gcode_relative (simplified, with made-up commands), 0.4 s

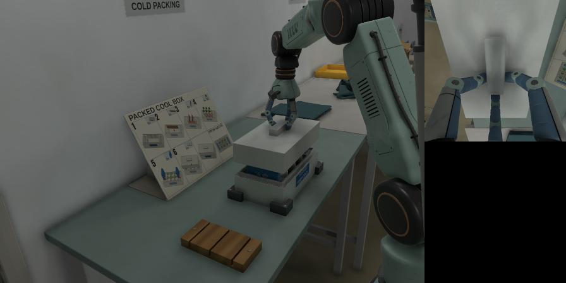R 369 -324 201, 0 2 -100, 86 -50 -1, 29, tips 0 -22 146, 20 12 145, -19 11 145. Base. Camera -34 622 566, 55 -75 -38, -82 -57 -6

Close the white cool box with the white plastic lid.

G91 G1 X0.0 Y0.1 Z-32.8 A0.0 B0.0 C0.0 S14.1
